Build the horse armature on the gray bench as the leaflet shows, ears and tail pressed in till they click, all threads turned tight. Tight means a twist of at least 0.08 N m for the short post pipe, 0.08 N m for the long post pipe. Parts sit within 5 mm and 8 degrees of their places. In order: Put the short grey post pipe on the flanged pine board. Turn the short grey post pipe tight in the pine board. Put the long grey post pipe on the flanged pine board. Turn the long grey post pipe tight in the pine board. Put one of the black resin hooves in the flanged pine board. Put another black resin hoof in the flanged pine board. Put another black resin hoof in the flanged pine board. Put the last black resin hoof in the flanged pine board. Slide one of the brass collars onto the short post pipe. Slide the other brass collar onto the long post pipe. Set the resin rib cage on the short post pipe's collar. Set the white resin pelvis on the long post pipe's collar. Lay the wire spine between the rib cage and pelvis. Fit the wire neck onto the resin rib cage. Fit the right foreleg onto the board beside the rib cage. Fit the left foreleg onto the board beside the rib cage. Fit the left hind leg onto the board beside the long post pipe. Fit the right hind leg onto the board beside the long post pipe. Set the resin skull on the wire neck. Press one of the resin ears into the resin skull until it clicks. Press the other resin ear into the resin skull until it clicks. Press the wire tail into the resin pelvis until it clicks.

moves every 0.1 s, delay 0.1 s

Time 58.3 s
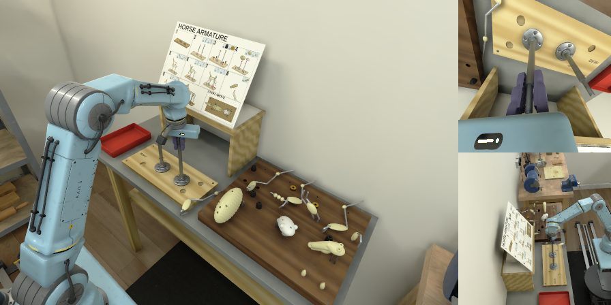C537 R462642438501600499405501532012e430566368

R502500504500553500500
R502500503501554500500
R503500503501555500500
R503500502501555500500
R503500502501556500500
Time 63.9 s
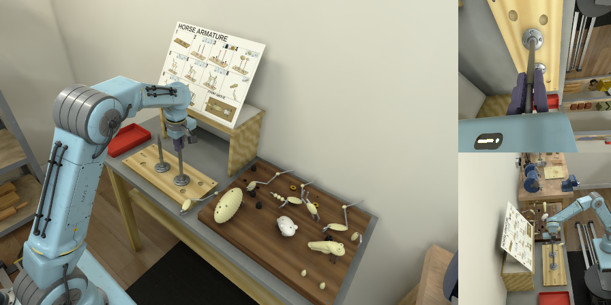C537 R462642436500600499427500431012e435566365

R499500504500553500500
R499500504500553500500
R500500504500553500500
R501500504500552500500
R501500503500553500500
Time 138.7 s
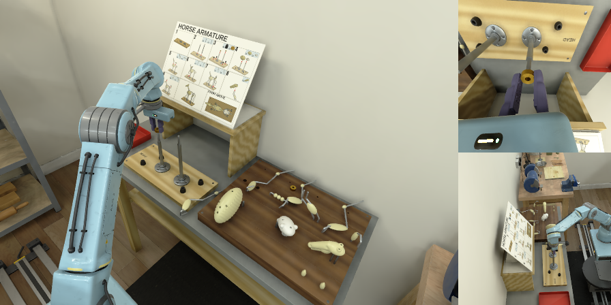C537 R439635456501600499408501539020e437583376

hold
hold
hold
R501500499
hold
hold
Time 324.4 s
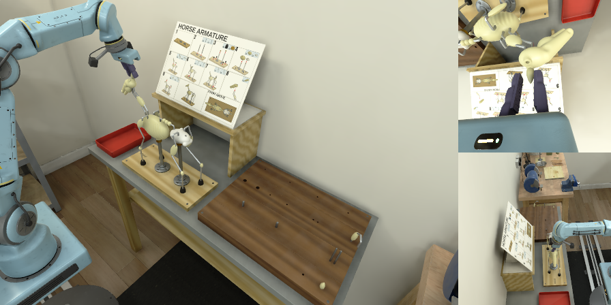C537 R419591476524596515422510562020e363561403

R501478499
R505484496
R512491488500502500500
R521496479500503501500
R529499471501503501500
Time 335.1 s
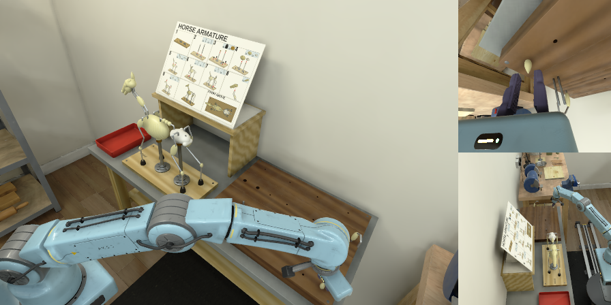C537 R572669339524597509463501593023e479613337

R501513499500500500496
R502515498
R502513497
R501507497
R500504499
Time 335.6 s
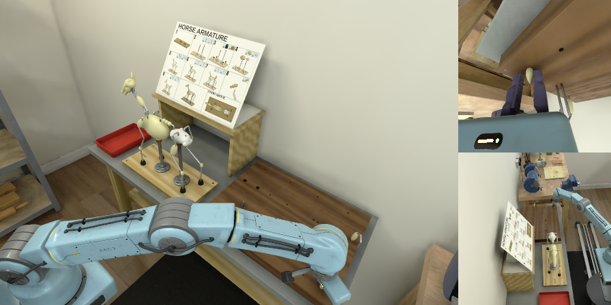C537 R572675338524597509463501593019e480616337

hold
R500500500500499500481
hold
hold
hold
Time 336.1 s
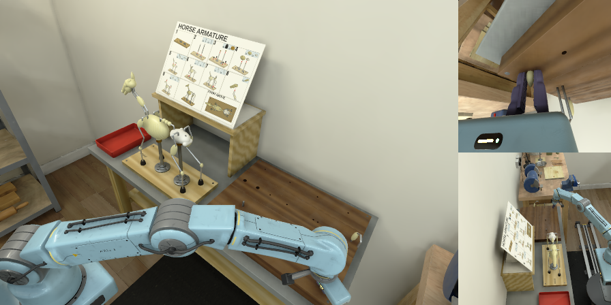C537 R572675338524597509462500593012e480616337

hold
hold
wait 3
R499500501
hold
hold
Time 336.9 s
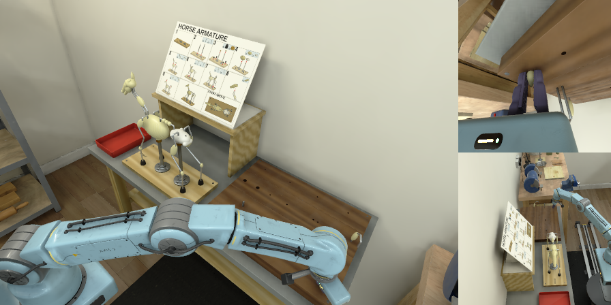C537 R572675338524597509462501593011e480616337

R500491500
R500482501
R498477502
R495479505
R488481511500499500500
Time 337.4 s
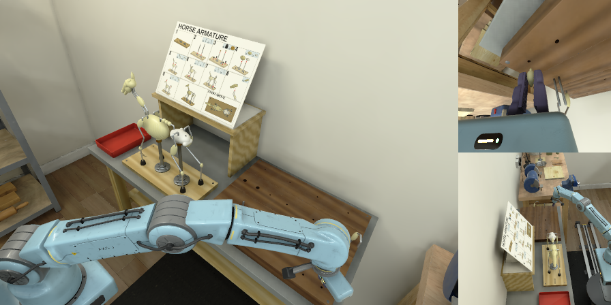C537 R571666339524597509462501593011e478612338

R479484519499498500500
R470482528499497500500
R464479535500497500500
R460478537500496500500
R459478538499496500500
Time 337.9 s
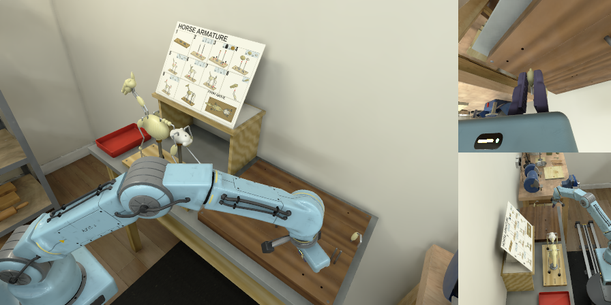C537 R556657352524597510458501591011e467593343

R459478539499496500500
R459477539499496500500
R459478538500496500500
R459478538500496500500
R460478538499495500500
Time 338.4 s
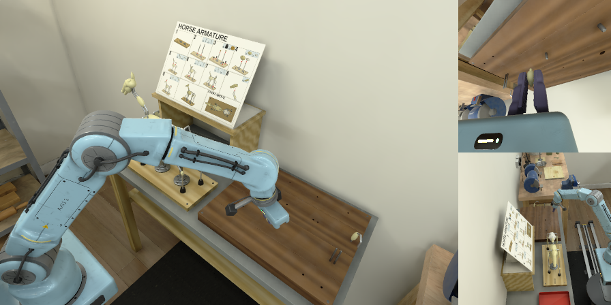C537 R533645372524596511451503587011e446573351

R460478538499495500500
R459478538499496501500
R459478538500496501500
R459478540500496500500
R460479538499496500500
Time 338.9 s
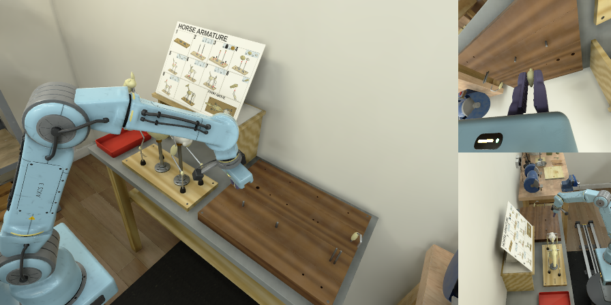C537 R507632393524596512444504583011e423561356

R459479539499495500500
R460478538500496500500
R460478538500496500500
R459478539499496500500
R459478539499496500500
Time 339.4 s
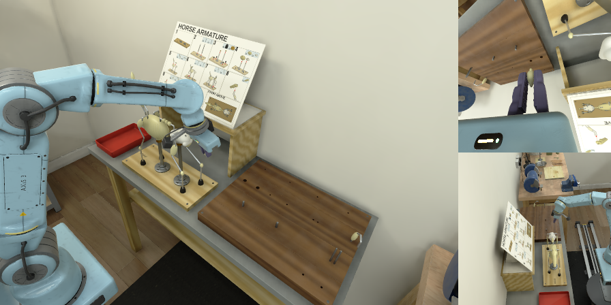C537 R484620413524596512438506578011e409557358

R459479538500496500500
R459479538500495500500
R458478539499495500500
R459479539499496500500
R459479538500496500500
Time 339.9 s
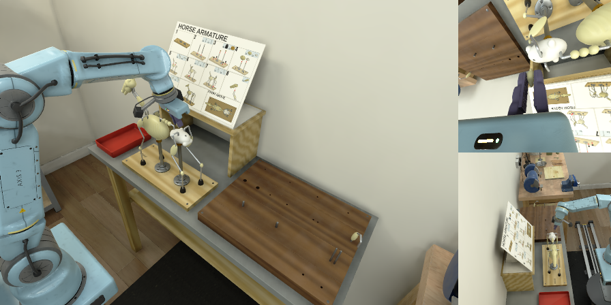C537 R460608433524596513432507573011e402556360

R459479538500496500500
R459479538500496500500
R460479538499496500500
R460479538499495500500
R459479539500495500500
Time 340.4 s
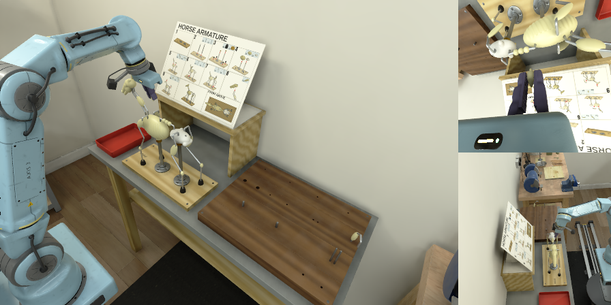C537 R437596453523596514427508567011e401558370

R460479538500496500500
R462480535500496500500
R466484532499496500500
R475490524
R484499516500499500500
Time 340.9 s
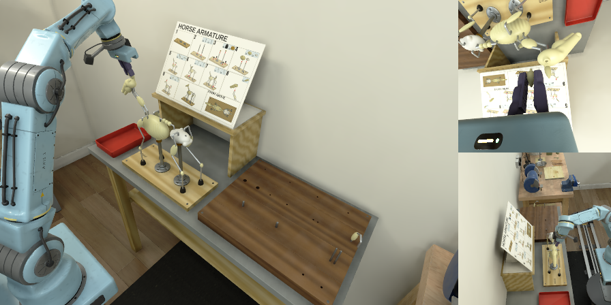C537 R418587469523596514423509563011e399563384

R492507508
R497512504500499500500
R499508501
hold
hold
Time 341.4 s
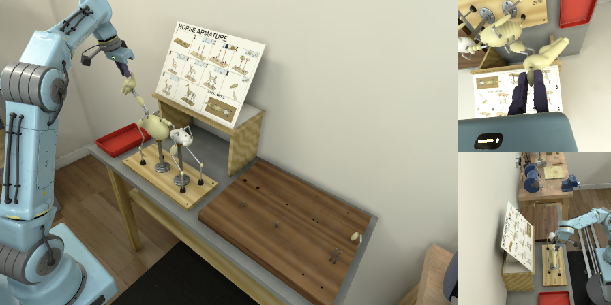C537 R415590472523596515422509562011e397565387

hold
R501501500
R501502501500500499500
R501502501e503501500
R501503501500500499500
R502503501
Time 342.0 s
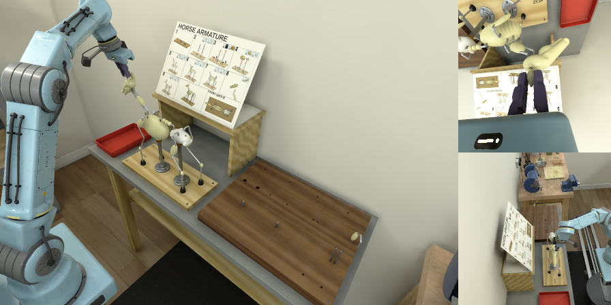C537 R415591472524596515422510562011e398565387

R501502502
R502502502
R503502501
R502503501
R501502501
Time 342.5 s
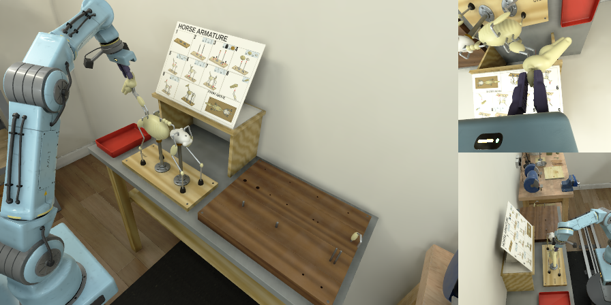C537 R416592473524596515422510562011e399565388

hold
R500501499
R500503499
R500505499
R500505500
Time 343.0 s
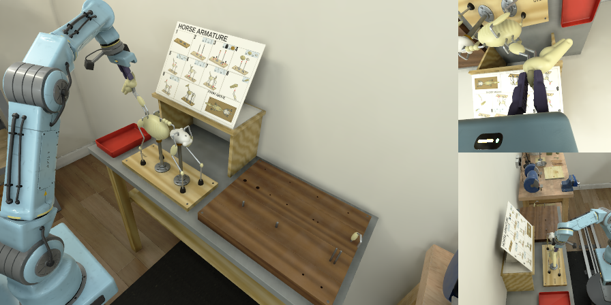C537 R416594473524596515422510562011e399565387

R500500500
R501499501
hold
hold
hold
hold
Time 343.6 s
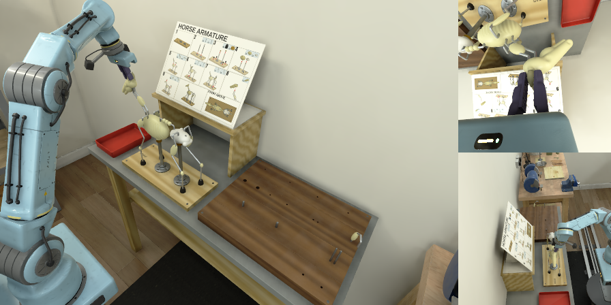C537 R416593473524596515422510562011e399565388

R500502500
R499504500
R499505501
R500506501
R501507501
R501507500
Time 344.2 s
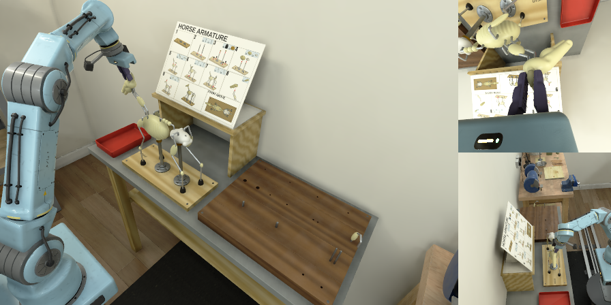C537 R416594473524596515422510562011e399565387

R502508501
R502508501
hold
hold
R503505500
R503502500
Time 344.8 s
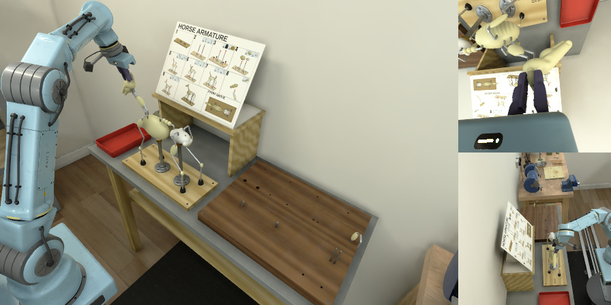C537 R415595473524596516422510562011e399565387

R503500500
R503499499
R502499499
R501499500
hold
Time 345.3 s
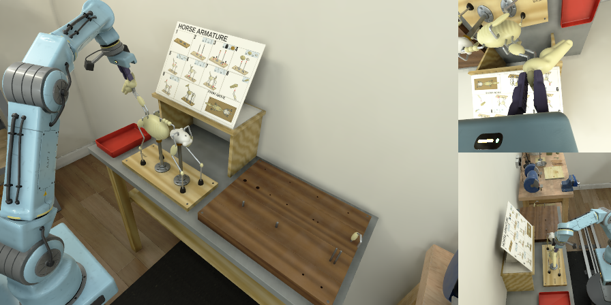C537 R416594473524596515422510562011e399565387

hold
hold
R500500500500500500510
R500500500500500500509
hold
hold
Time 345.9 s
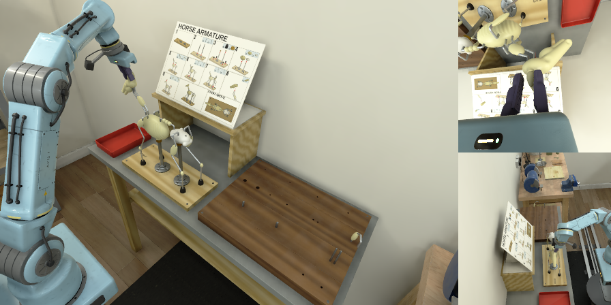C537 R416594473524596515422510562020e399565388

R499497500
R498492501
R498485502
R499478503
R502478500
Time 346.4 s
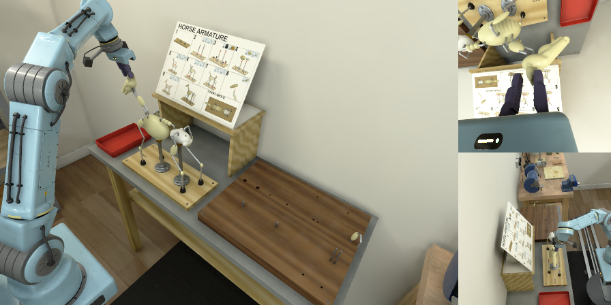C537 R415589474524596515422510562020e398567391

R507484497499499500500
R516491491499498501500
R527497486499498502500
R537499479499497502500
R544500475498496502500
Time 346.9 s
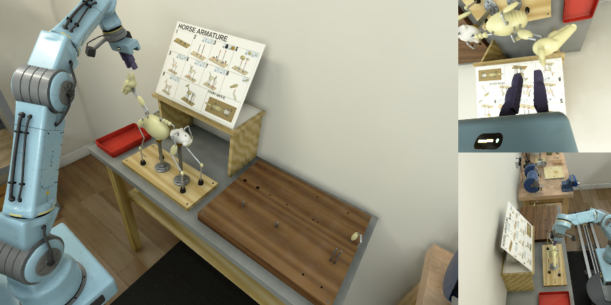C537 R422583471522596514421510560020e401567390

R548500472498496502500
R550500472498496502500
R550500471498496502500
R551500471498496502500
R548500473498496502500
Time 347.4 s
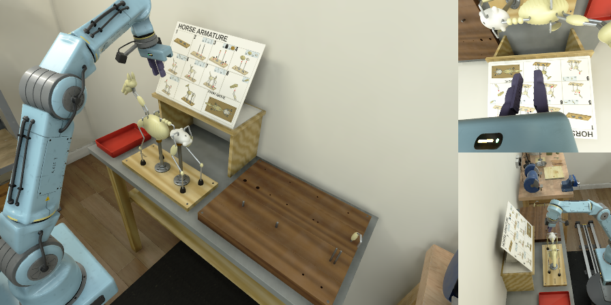C537 R452583456517598511415509553020e413566382

R546500474498496502500
R537501479498497502500
R527500485
R515500492499499501500
R506500497
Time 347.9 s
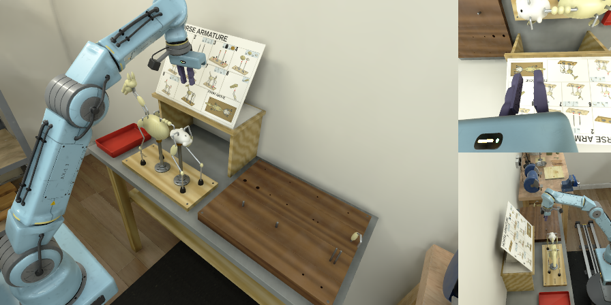C537 R472583445513599509412507548020e423570382

hold
R499500500
hold
hold
B500497500
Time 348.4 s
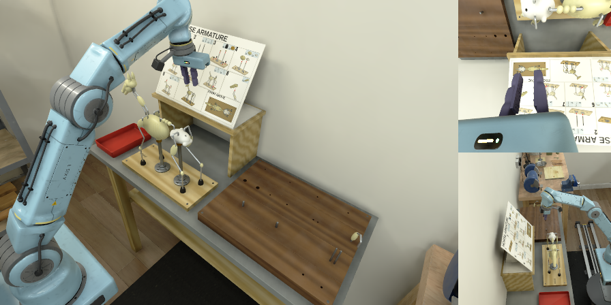C537 R473583445513599509412507547020e423570383

B500490500
B500478500
B500466500
B500456500
B500450500
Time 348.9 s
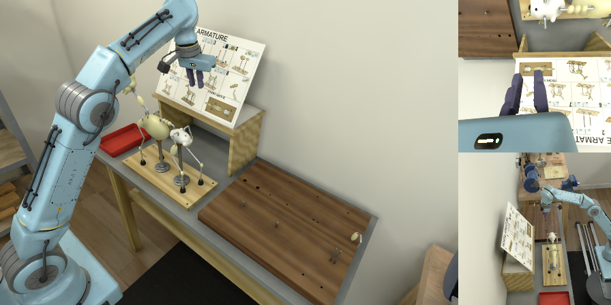C537 R481583438513599509412507547020e434570374

B501443500
B501439500
B500437501
B500437501
B500439500
